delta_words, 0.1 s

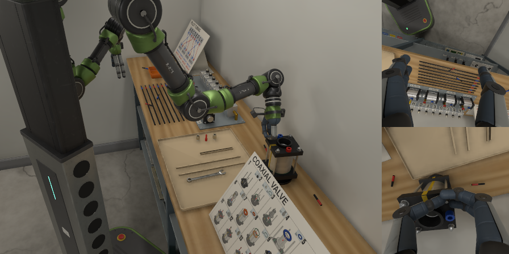R 318 751 1060, 0 100 0, -9 0 100, 0, tips 0 -8 129, 12 0 127, -12 13 131. L -361 644 1492, 0 100 0, -44 0 90, 126, tips 0 75 145, 12 -74 147, -12 -74 147. Base. Camera 1780, 0 55 83, 100 -1 0

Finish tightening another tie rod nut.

R right 1 near 2 ccw 11 open 3t500496500i500504500m500504500 L right 0 B500500500
